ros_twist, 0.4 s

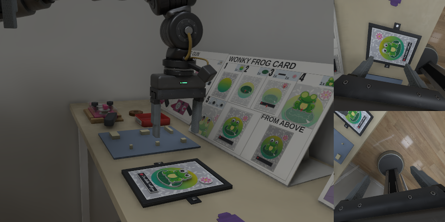R 314 -47 328, 0 0 -100, 0 -100 0, 110. L 605 130 116, 0 0 -100, -84 -55 0, 84. Base. Camera 671 -461 306, -14 96 -24, 99 16 4

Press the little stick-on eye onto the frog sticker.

right_twist: {linear: {x: 0.000, y: 0.000, z: 0.000}, angular: {x: 0.00, y: 0.00, z: 0.00}}
right_gripper: {position: 0.110}
left_twist: {linear: {x: -0.005, y: 0.003, z: 0.004}, angular: {x: 0.00, y: -0.02, z: 0.00}}
left_gripper: {position: 0.110}
cmd_vel: {linear: {x: 0.000, y: 0.000}, angular: {z: 0.000}}
